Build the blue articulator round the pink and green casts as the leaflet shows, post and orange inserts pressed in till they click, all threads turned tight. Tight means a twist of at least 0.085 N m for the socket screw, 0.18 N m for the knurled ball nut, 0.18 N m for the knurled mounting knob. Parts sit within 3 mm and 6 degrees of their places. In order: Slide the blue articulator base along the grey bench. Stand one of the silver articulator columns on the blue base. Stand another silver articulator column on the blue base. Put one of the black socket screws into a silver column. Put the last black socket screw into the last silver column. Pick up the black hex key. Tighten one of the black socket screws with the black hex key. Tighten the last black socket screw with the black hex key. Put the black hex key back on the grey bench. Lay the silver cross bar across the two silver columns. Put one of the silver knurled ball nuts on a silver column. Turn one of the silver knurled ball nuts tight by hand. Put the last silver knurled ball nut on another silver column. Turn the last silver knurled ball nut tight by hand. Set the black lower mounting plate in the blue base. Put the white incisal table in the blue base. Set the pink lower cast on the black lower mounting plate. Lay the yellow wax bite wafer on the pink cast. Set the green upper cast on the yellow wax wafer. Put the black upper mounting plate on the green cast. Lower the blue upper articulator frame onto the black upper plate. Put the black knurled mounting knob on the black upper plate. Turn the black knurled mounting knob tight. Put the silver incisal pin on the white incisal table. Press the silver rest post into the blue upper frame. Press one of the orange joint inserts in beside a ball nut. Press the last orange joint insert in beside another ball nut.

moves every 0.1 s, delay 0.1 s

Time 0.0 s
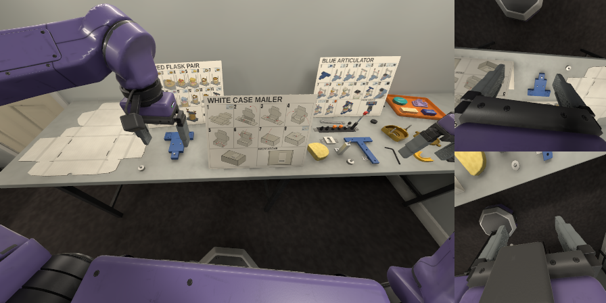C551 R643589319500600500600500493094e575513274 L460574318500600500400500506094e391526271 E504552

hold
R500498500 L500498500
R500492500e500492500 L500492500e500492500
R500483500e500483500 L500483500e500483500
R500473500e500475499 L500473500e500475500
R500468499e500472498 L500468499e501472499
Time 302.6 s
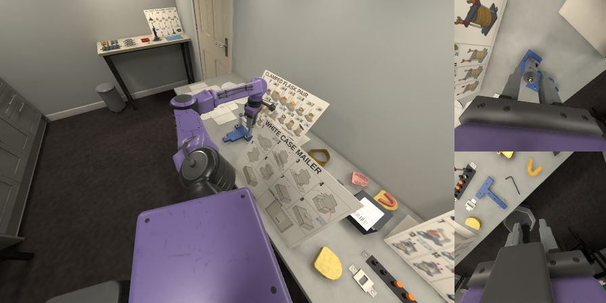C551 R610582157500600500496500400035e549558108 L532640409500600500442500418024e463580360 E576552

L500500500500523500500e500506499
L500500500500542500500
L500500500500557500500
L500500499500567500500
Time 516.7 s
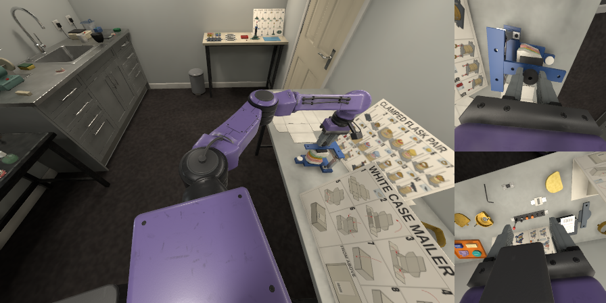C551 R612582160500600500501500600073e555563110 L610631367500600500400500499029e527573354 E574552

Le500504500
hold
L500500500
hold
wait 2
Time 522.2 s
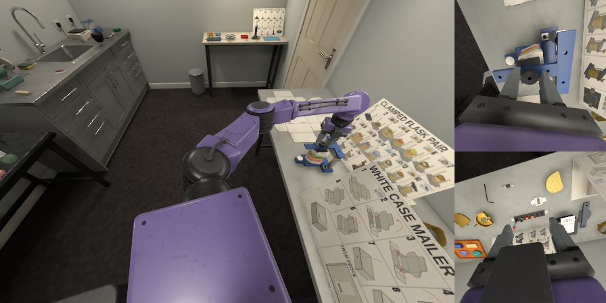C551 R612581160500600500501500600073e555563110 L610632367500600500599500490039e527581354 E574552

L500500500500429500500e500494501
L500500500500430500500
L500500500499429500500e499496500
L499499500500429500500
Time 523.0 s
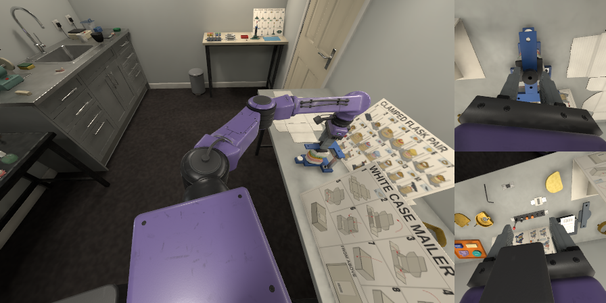C551 R612581160500600500501500600073e555563110 L610632367500600501512500599039e527577354 E574552

L500500500500430500500e500495500
L500500500499429500500
L500500500499429500500
L500500500500429500500e501494500
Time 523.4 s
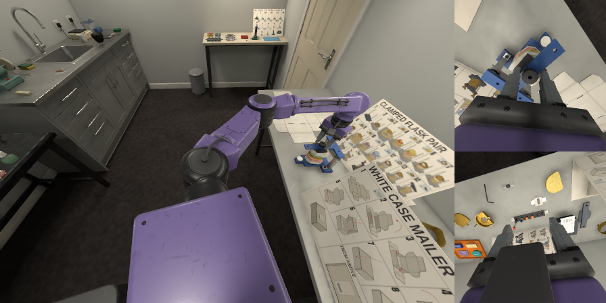C551 R612582160500600500501500600073e555563110 L610632367500600500428500569039e527575354 E574552

L500499500500429500500
L500500499500429500500
L500499500500431499500e500493501
L500500500500442499500
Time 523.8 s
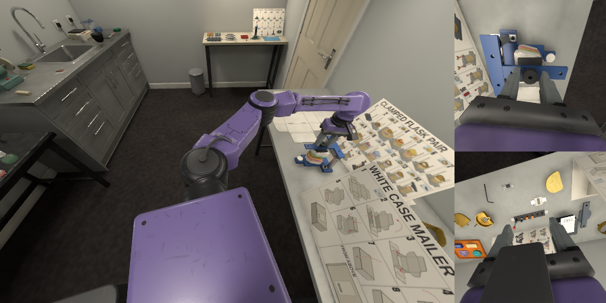C551 R612581160500600500501500600073e555563110 L610632367500600500400500493039e527572354 E574552

L500500500500455500500
L500500500500473500500
L500500500500487500461
L500503500
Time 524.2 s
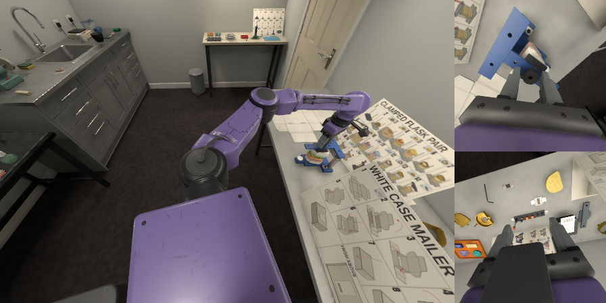C551 R612581160500600500501500600073e555563110 L610632367500600500416500446039e527570354 E574552

L500505500500502500500
L500505500500511500500
L500505501500524500500
L500505501500542500500e499507501
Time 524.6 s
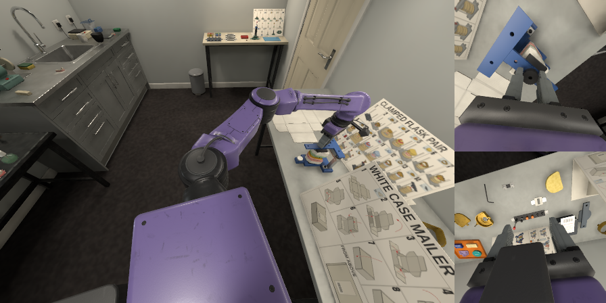C551 R612581161500600500501500600073e556563111 L610632367500600500414501450028e527571354 E574552

Re501502500 L500505501500557501500e499510500
L500505501500567501500e499511500
L500505501500571501500e501510499
L500505501500572501500e500510499
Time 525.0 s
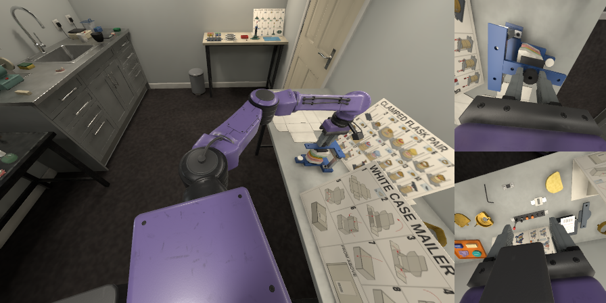C551 R612581161500600500501500600073e556563111 L610631367500600500401500511028e527573354 E574552

L500505501500572500500e501510500
L500505501500572500500e500509500
L500505501500572500500e499508500
L500505501501572501500e500508499
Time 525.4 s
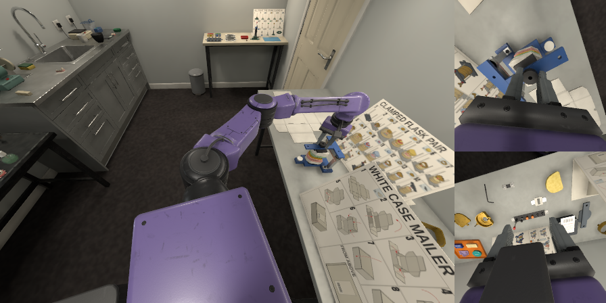C551 R612581160500600500501500600073e556564111 L610632367501600500441500581028e527576354 E574552

L500506501501572501500e500508499
L500505501501572500500e501508500
L500505501500572500500e499507500
L500505501500572500500e500507500
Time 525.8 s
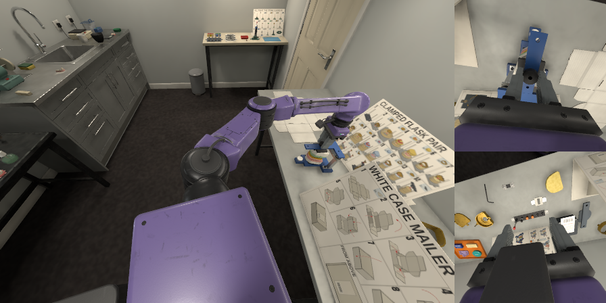C551 R612581161500600500501500600073e556564111 L610632367500600500519500598028e527578354 E574552

L500506501500572500500e501509499
L500506501501572500500e499510499
L500506501501572500500e501509499
L500506501501572500500e500506500
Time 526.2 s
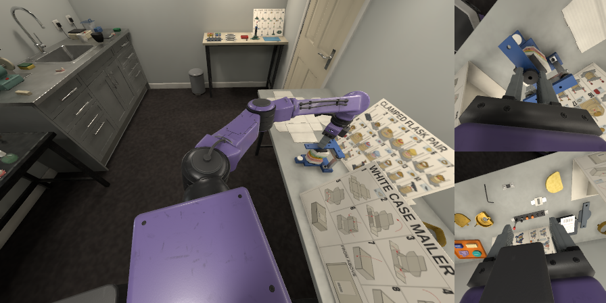C551 R612581160500600500501500600073e556564111 L610632367500600500579500561028e527580354 E574552

L500505501500572500500e501508499
L500505501500572500500e501509499
L500505501500572500500
L500505501500572500500
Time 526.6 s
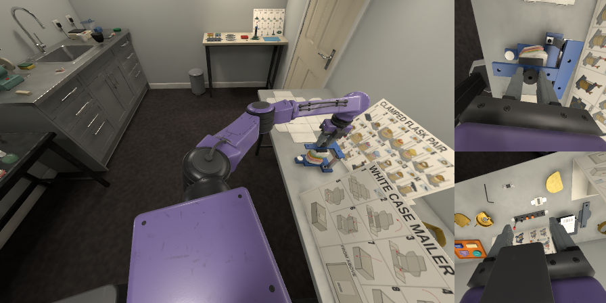C551 R612581160500600500501500600073e556564111 L610632367500600500596500473028e527583353 E574552

L500506501500572500500e500507499
L500505501500572500500e500508499
L500505501500569500500e500508499
L500505501500550500500e500507499
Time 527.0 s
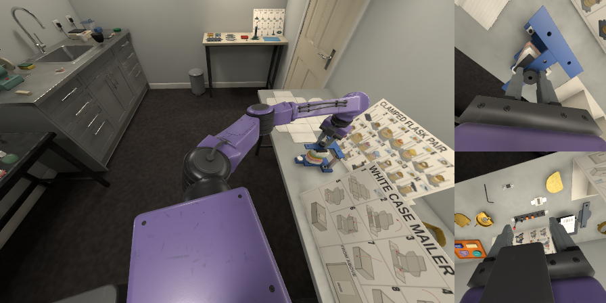C551 R612581161500600500501500600073e556564111 L610632367500600500545500411028e528584353 E574552

hold
hold
hold
hold
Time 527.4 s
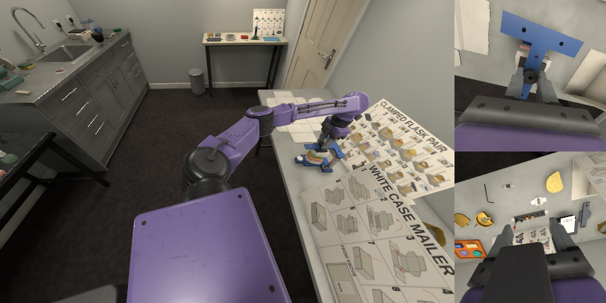C551 R612581161500600500501500600073e556564111 L610632367500600500514500401028e528585353 E574552

L500505501500512500500
L500505501500521500500
L500505501500520500500
L500505501500512500500
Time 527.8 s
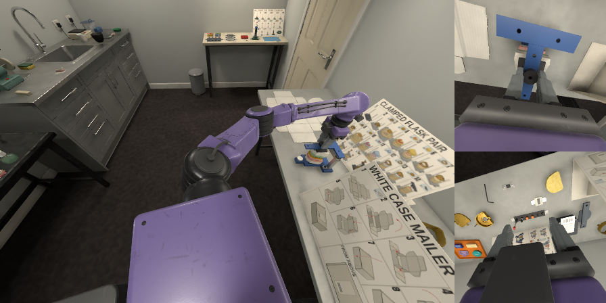C551 R612581161500600500501500600073e556564111 L610632367500600500497500400028e528585353 E574552

hold
hold
hold
L500503501
L500500501500499500510
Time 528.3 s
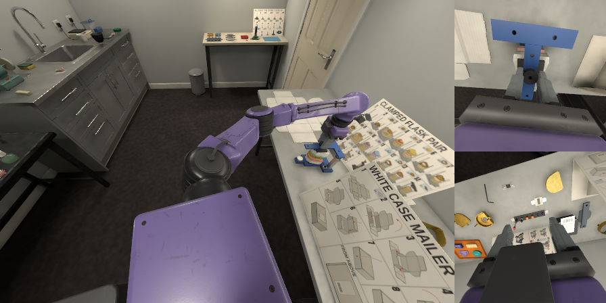C551 R612581161500600500501500600073e556564111 L610632367500600500494500400028e527585353 E574552

L500500501500490500500
L501499500500477500500
L500498500500458500500e500498500
L500498499500443500500
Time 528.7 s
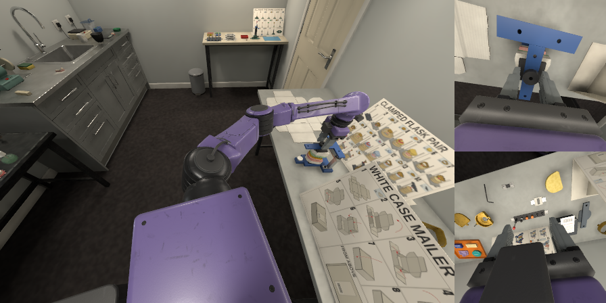C551 R612581160500600500501500600073e555564110 L610632367500600500516500401038e527584353 E574552

L499500499500434500500
L500500500500430500500e499495501
L500500501500430500500
L500500501500429500500
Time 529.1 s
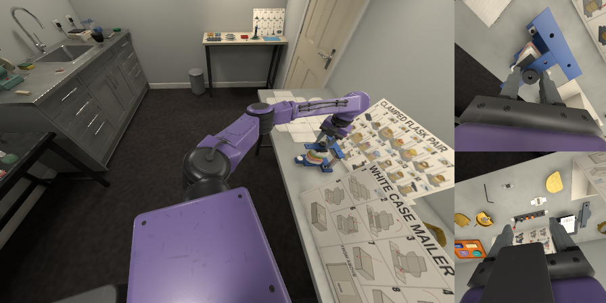C551 R612581160500600500501500600073e555564110 L610632367500600500581500442038e527582353 E574552

L500500500500429500500e499493501
L500499500500429499500
L500500500500429499500e499495502
L500500500500429500500
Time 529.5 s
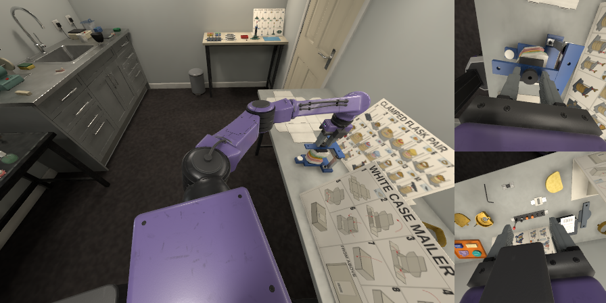C551 R612581160500600500501500600073e555564110 L610632367500600501598500520038e527580354 E574552

L500501500499429500500e500496500
L500500500500429500500
L500500500500429500500e500496500
L499500500500429500500
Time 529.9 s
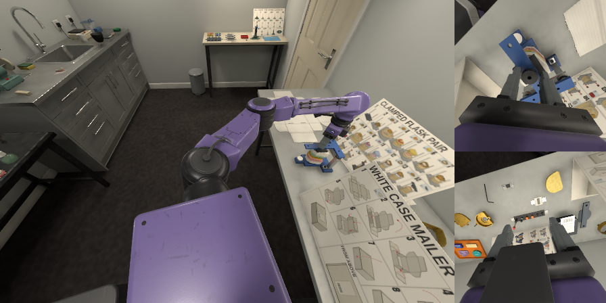C551 R612581160500600500501500600073e555564110 L610632367500600501551500586038e527578354 E574552

L499499500500429500500
L500499500500430500500e501494500
L500500500500430500500
L500500499500429499500
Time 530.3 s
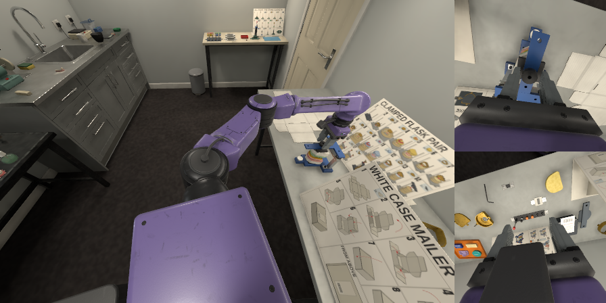C551 R612581160500600500501500600073e555564110 L610632367500600500471499596038e527576354 E574552

L500500500500429499500e499494501
L500499500500429499500
L499500500499429500500
L500500500499429500500e500494499
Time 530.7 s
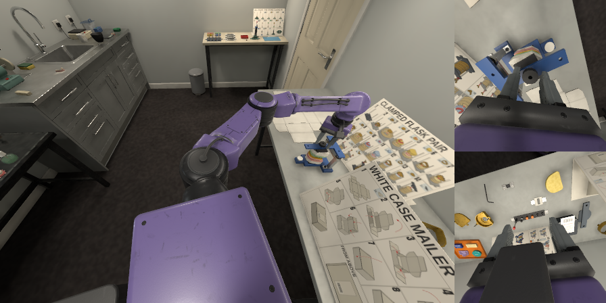C551 R612581160500600500501500600073e555564110 L610632367500600501415500553038e527574354 E574552

L500500500500429500500
L500500500500431500500
L500500500500441500500e500495500
L500500500500455499500
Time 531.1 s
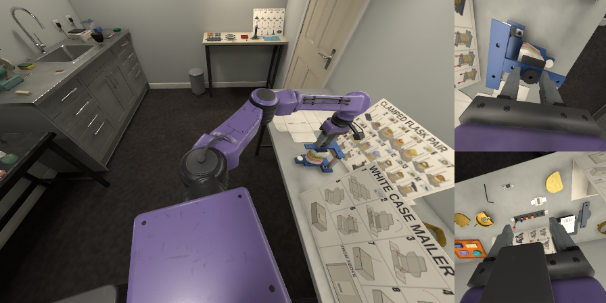C551 R612581160500600500501500600073e555564110 L610632367500600500406500466038e527571354 E574552

L500500500500474500500
L500500500500488500461
L500503500
L500505500500501500500
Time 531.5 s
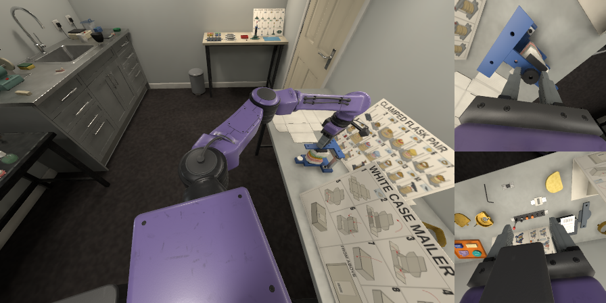C551 R612581160500600500501500600073e555564110 L610632367500600500416500445028e527570354 E574552

L500506500500511500500
L500506500500523500500
L500506500500542500500e499507502
L500506500500557501500e499509500
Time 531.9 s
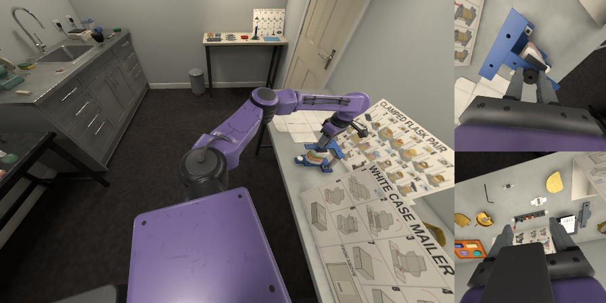C551 R612581160500600500501500600073e556564111 L610632367501600501407501464028e527571354 E574552

L500506500500567501500e499511500
L500506500500571501500e499509500
L500506501500572501500e501510499
L500506501500572501500e500510499
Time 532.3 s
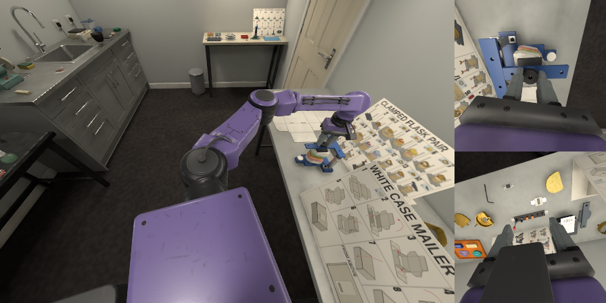C551 R612581161500600500501500600073e556563111 L610631367501600500409501541028e527573355 E574552

L500506501500572501500e501510499
L499506501500572501500e499508500
L500506501501572501500e499509499
L500506501501572501500e499509499
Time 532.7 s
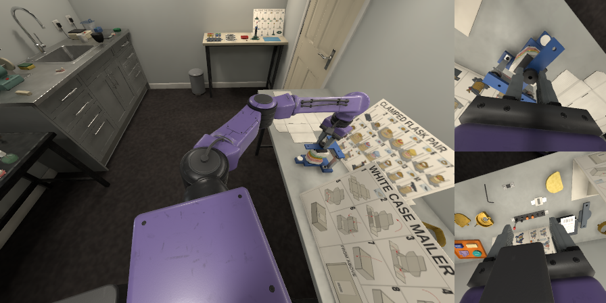C551 R612581161500600500501500600073e556564111 L610632367501600500468500595028e527576354 E574552

L500506501501572501500e500508499
L500506501500572500500e498507500
L500506501500572500500e498507500
L500506501500572501500e498507499
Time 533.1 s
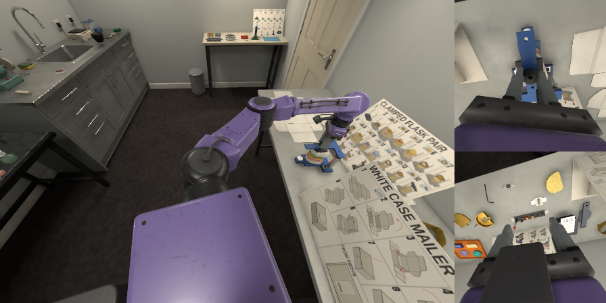C551 R612581161500600500501499600073e556564111 L610632367501600500548500588028e527578354 E574552

L500506501501573501500e500510498
L500506501501573500500
L500506501500572500500
L500506501500572500500e499507500
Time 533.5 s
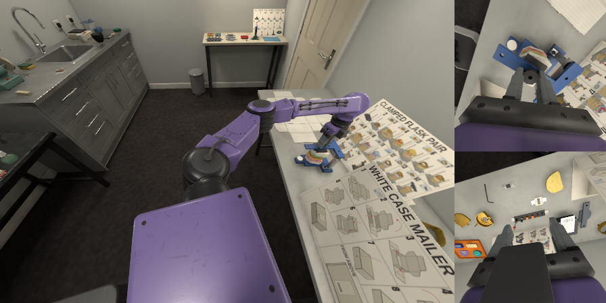C551 R612582160500600500501500600073e556564111 L610633367500600500597500523028e527581354 E574552

L500506501500572500500e500510499
L500506501500572500500e499510499
L500506501500572500500e499509499
L500506501500572500500e500508499
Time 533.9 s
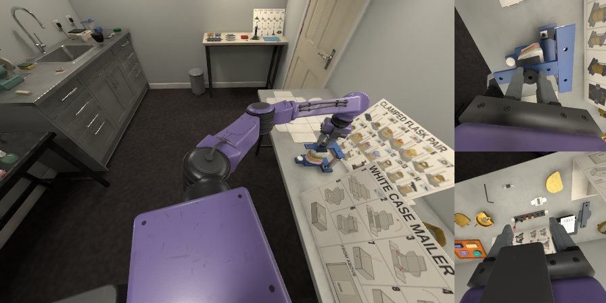C551 R612581161500600500501500600073e556564111 L610632367500600500583500444028e528583353 E574552

L500506501500572500500e499508499
L500506501500568500500e500508499
L500506501500549500500
L500506501500527500500
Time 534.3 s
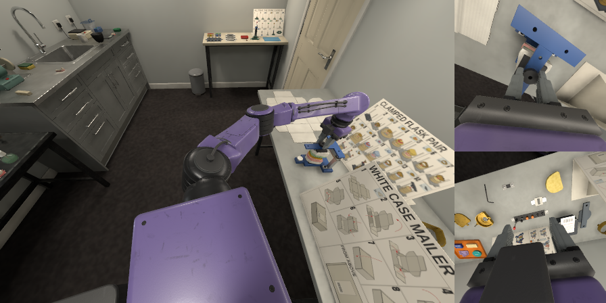C551 R612581161500600500501500600073e556564111 L610632367500600500521500402028e528584353 E574552

hold
hold
hold
L501506501500511500500
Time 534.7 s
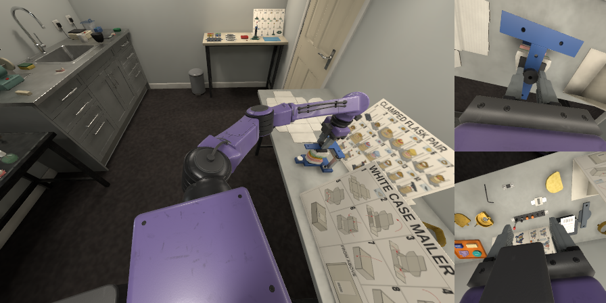C551 R612581161500600500501500600073e556564111 L610632367500600500513500401028e528584353 E574552

L501506501500520500500
L501506501500520500500
hold
L500506501500505500500
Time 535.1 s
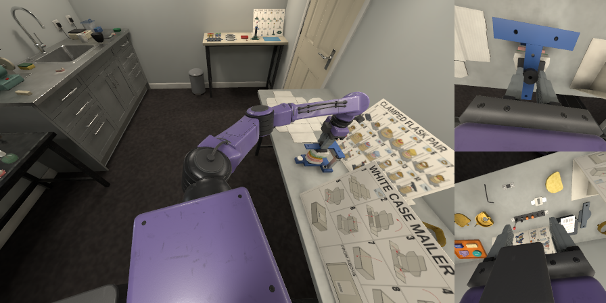C551 R612581161500600500501500600073e556564111 L610632367500600500495500400028e528584353 E574552

hold
hold
L500503501
L500500501500499501511
L500500501500490501500
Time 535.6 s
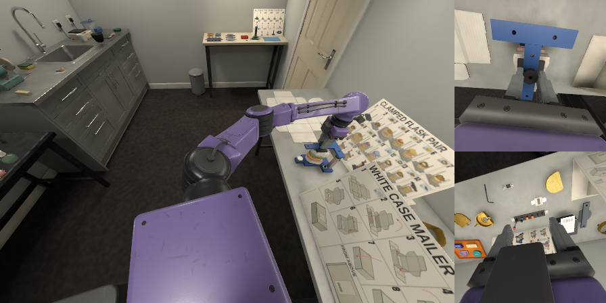C551 R612581160500600500501500600073e556564111 L610632367501600500494500400028e527584353 E574552

L500500501500477500500e502500500
L500499500500458500500
L500499499500443499500
L500499500500434500500e499494501
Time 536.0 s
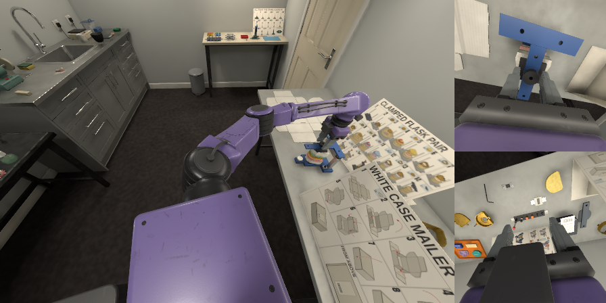C551 R612581160500600500501500600073e555564110 L610632367500600500524500403039e527583353 E574552

L500500500500431500500
L500500500500429500500e500495501
L500500500500429500500
L500499500500429500500e498494501
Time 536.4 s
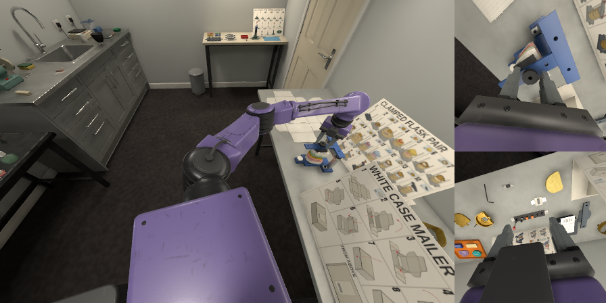C551 R612581160500600500501500600073e555564110 L610632367500600500587500450039e527581353 E574552

L499500500500429500500
L499500500500429500500e499496501
L500500500500429500500
L500500500500429500500
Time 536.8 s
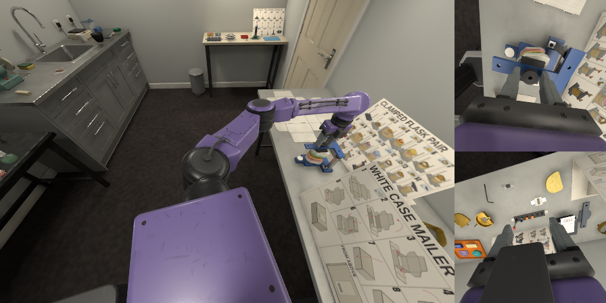C551 R612581160500600500501500600073e555563110 L610632367500600500595500531039e527579354 E574552

L500500500500429500500e500496500
L500500500500429500500
L500500500500429500500
L500500500500429500500e499492501
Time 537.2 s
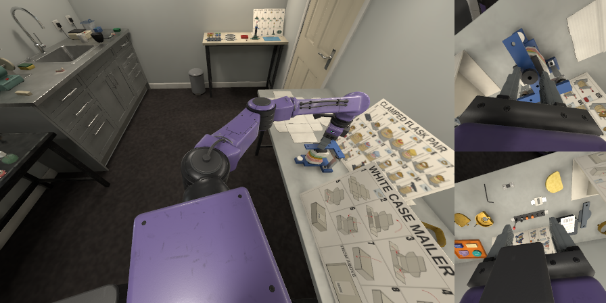C551 R612582160500600500501500600073e555564110 L610633367500600500542500591039e527578354 E574552

L500500500500429500500
L500500500500430499500e500496501
L500499500500430500500
L500500500500429499500
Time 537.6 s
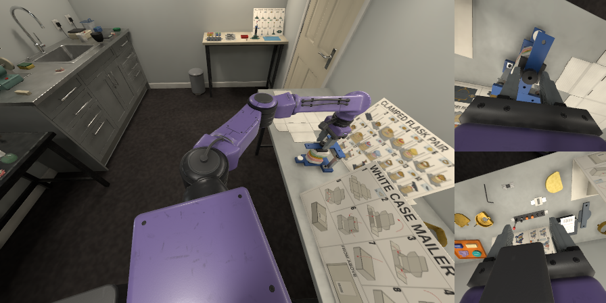C551 R612581160500600500501500600073e555563110 L610632367500600500462500592039e527575354 E574552

L499500500500429500500e501495500
L499500500500429500500
L500500500500429500500
L500500500500429499500e500494501
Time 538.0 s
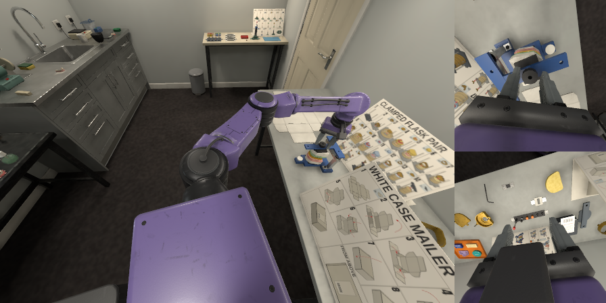C551 R612582160500600500501500600073e555564110 L610632367500600500410500544039e527574354 E574552

L500500500500431499500
L500499500500441499500
L500499500500455500500
L500499500500473500500
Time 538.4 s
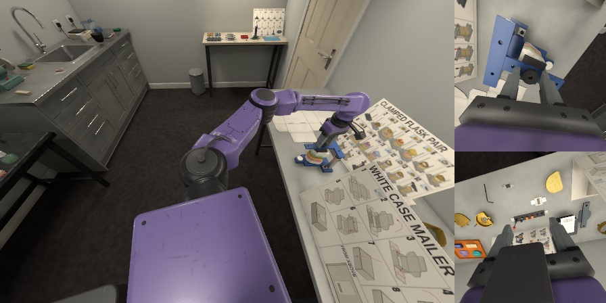C551 R612581160500600500501500600073e555564110 L610632367500600501409500460039e527570354 E574552

L500501500500488500461
L500503500
L500505500500502500500
L500506500500511500500
